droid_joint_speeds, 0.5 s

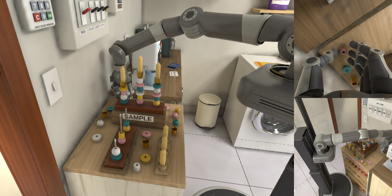R joints 0 84 42 46 -69 74 -172, 767 203 36, 0 1 -100, -100 -8 0, 33, tips 0 -29 175, 30 28 178, 0 27 178, -30 27 178. Torso joints 891. Base. Camera -43 728 564, 65 -59 -48, -66 -75 2

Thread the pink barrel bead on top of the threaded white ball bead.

[0.00, 0.07, 0.06, -0.06, -0.09, 0.03, -0.01, 0.79, 0.000, 0.000, 0.000, 0.000, 0.000, 0.000, 0.000, 0.000, 0.000, 0.000, 0.000, 0.000, -0.001, 0.000, 0.000, 0.000]
